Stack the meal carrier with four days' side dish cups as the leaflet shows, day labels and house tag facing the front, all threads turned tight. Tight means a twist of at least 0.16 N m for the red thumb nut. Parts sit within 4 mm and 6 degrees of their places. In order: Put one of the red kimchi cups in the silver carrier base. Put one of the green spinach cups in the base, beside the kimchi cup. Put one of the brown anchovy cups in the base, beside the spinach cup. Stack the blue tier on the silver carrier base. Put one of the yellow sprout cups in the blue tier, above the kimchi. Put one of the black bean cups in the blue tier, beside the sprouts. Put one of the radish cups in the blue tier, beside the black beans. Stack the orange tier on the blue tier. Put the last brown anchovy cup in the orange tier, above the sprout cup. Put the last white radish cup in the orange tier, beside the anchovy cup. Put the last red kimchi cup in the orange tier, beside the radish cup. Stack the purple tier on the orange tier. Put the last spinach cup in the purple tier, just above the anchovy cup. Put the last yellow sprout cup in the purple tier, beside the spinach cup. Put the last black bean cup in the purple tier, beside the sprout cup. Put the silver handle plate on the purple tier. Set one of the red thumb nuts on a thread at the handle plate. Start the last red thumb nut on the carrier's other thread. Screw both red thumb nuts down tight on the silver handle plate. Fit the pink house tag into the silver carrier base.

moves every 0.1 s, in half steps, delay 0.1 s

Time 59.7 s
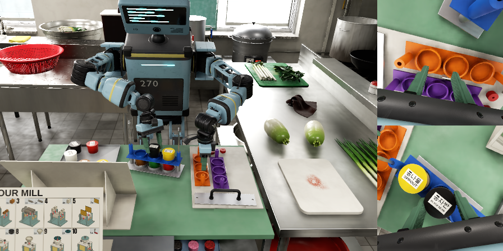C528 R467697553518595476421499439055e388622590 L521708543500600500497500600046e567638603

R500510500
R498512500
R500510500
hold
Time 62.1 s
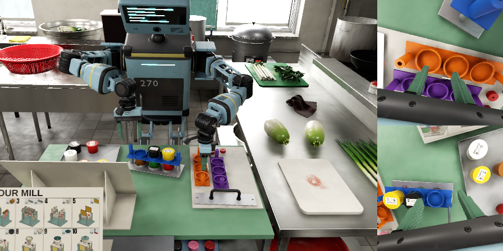C528 R440678550505599484400506505069e374612596 L521708543500600500497500600046e567638603

R408512521510562504500
R408520521508562506500
R412526519506562506500
R414528515504562506500e462502522
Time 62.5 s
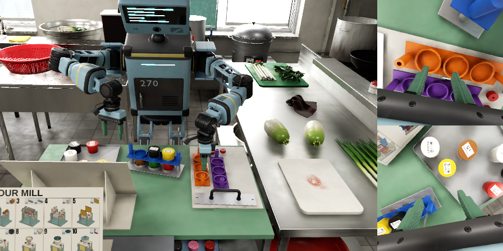C528 R422681554497599490410502544069e362612602 L521708543500600500497500600046e567638603

R414530515502564508500
R414532515502562510500
R414534517500562510500
R414534517498562510500
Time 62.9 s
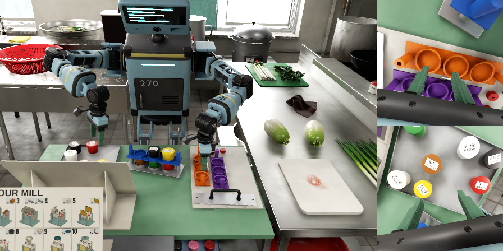C528 R403688557488599496441496581069e353613607 L521708543500600500497500600046e567638603

R414532519498560512500
R414532519496562514500e472508522
R416532517494562514500e472514522
R422532515494556512500e470530522
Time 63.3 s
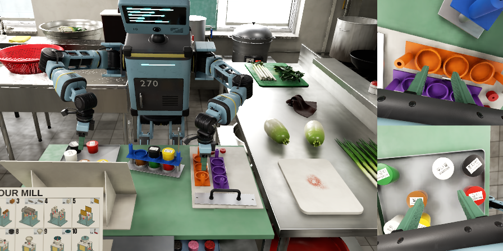C528 R383696562478598503490495599069e346616612 L521708543500600500497500600046e567638603

R432532512494548512500e474528520
R450528510494536510500
R470526506496520506500
R486518502498510504500
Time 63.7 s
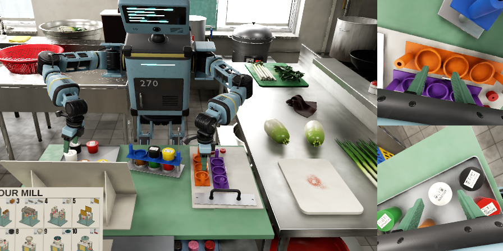C528 R369703564473596507523499597069e341621616 L521708543500600500497500600046e567638603

hold
R498502500
R500500500
hold
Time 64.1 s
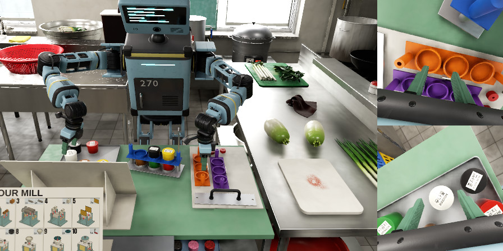C528 R368704564472596507525500597069e340622616 L521708543500600500497500600046e567638603

R502504500
R500514500500498500500
R500524500
R500534500
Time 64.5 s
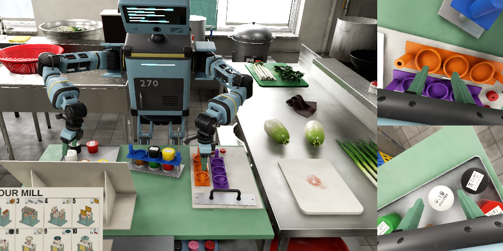C528 R368706564472596507525500597069e341623616 L521708543500600500497500600046e567638603

R500536500
R500530500
R500518500
R500508500
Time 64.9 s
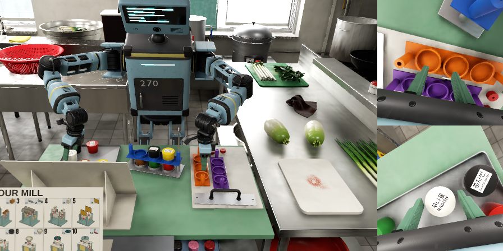C528 R368713564471596507525500597069e342626614 L521708543500600500497500600046e567638603

hold
R500500500500500500479
hold
hold
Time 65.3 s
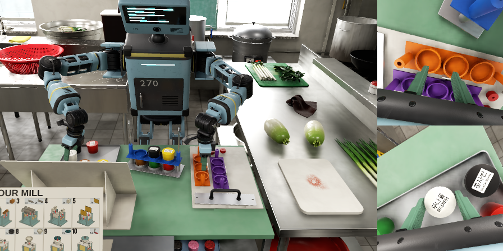C528 R368714564471596507525500597056e342626614 L521708543500600500497500600046e567638603

hold
hold
R502490500
R506476502500498500500
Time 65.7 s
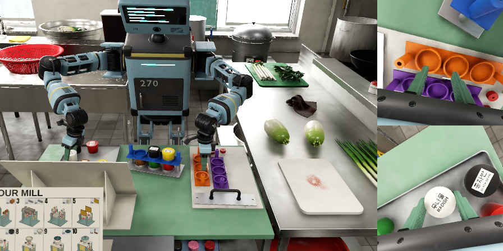C528 R368714564471596507525500597055e342626614 L521708543500600500497500600046e567638603

R526460506500492498500
R548448510500486498500
R572450515500482498500
R590456521502478498500
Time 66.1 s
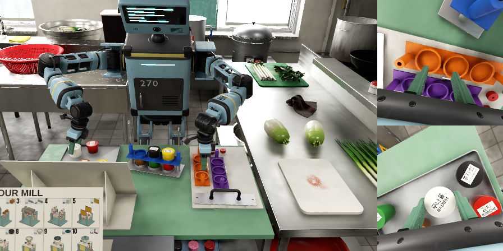C528 R376704566472596504517500598055e342623615 L521708543500600500497500600046e567638603

R596464527502476498500
R598470531500474498500
R596476537500474498500
R596478541500476498500
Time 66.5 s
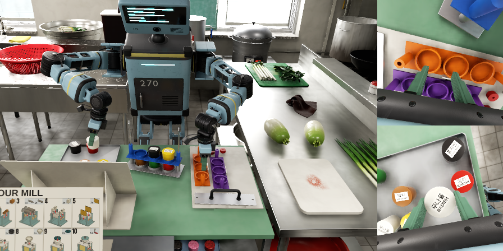C528 R396697572473596499498500600055e348619609 L521708543500600500497500600046e567638603

R598480537500476498500e556480464
R600482533500476500500e568480460
R602484521500478500500e578484459
R604484509500480500500e586488461
